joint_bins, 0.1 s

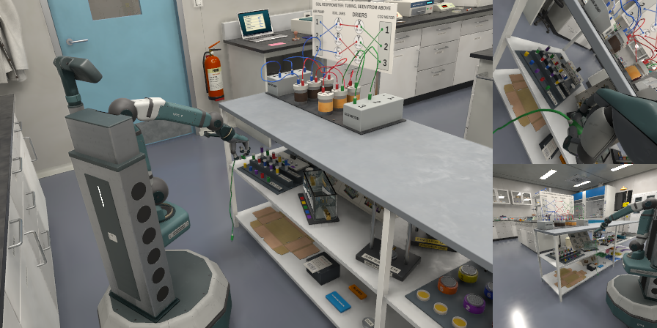R joints 25 -14 130 26 -17, 429 -170 692, -4 -18 -98, 98 -20 0, 2, tips 18 34 106, 19 57 108, 6 45 63. Torso joints 196. Base. Camera -797 -1131 1437, 71 55 -44, 58 -81 -8

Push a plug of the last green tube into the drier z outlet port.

128 128 128 128 128 0 128 128 128 128 128 128 128 128 128 136 128 128 128
